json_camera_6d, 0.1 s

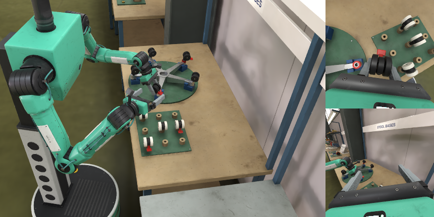R -51 -61 1423, 57 -47 67, 82 24 -52, 110. L -41 -104 1919, 39 81 44, -45 58 -68, 45. Base. Camera 1329, 3 -75 -66
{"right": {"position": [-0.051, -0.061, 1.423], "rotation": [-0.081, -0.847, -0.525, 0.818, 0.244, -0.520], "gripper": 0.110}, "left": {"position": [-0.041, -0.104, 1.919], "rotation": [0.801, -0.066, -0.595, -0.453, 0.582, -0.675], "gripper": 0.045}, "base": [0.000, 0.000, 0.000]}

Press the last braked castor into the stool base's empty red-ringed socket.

{"right": {"position": [-0.051, -0.061, 1.423], "rotation": [-0.082, -0.847, -0.525, 0.818, 0.244, -0.521], "gripper": 0.110}, "left": {"position": [-0.042, -0.104, 1.919], "rotation": [0.801, -0.066, -0.595, -0.454, 0.581, -0.675], "gripper": 0.030}, "base": [0.000, 0.000, 0.000]}
